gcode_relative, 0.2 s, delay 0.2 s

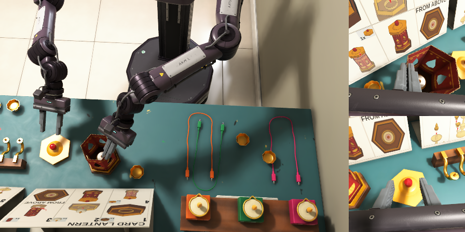R 709 -255 913, 78 4 -62, 5 -100 0, 46. L 756 -28 952, 66 -26 -70, -37 -93 0, 1. Camera 1007 241 2035, -37 -7 -92, -24 97 2

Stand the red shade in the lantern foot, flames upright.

T1 G91 G1 X0.0 Y-0.1 Z0.0
T2 G91 G1 X0.0 Y-0.1 Z0.0 A0.0 B0.0 C0.0 S18.3
